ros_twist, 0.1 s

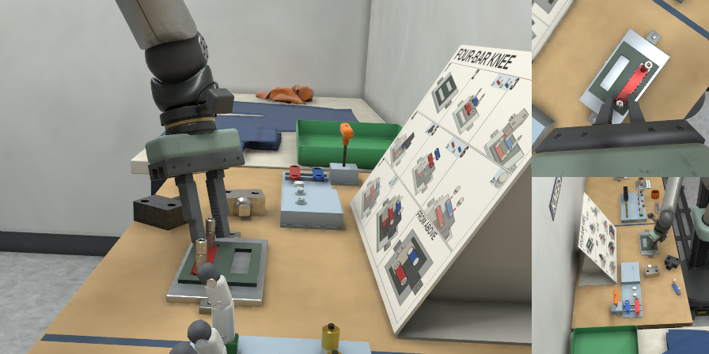R 234 -384 34, -26 -23 -94, -65 76 -1, 24. Camera -444 -470 282, 97 3 -25, 4 -100 4

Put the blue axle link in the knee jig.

twist: {linear: {x: 0.001, y: -0.001, z: 0.025}, angular: {x: 0.00, y: 0.00, z: 0.00}}
gripper: {position: 0.024}
